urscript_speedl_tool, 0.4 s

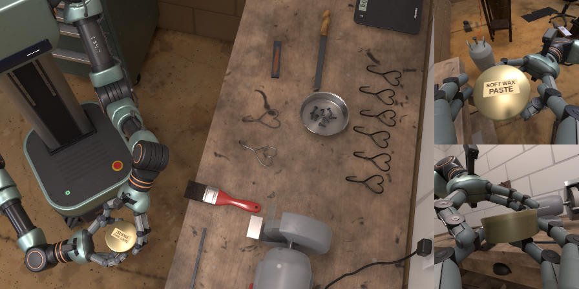R -273 1287 315, 94 -28 18, 22 14 -96, 51, tips 0 -38 145, 12 51 146, -12 9 141. L -270 1262 315, -39 64 -66, -80 11 59, 102, tips 0 56 146, 12 -65 146, -12 -61 147. Camera 1386, -2 91 41, 100 2 0

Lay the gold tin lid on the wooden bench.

speedl(in_tool([0.000, 0.000, 0.000, 0.00, 0.00, 0.00]), a=5) # right
rq_move(182) # right
set_thumb([0.000, 0.000, 0.000]) # right
set_index([0.000, 0.000, 0.000]) # right
set_middle([0.000, 0.003, 0.000]) # right
speedl(in_tool([0.009, -0.007, -0.007, 0.01, -0.01, 0.01]), a=5) # left
rq_move(56) # left
set_thumb([0.000, 0.000, 0.000]) # left
set_index([0.000, 0.014, 0.000]) # left
set_middle([0.000, 0.009, 0.001]) # left
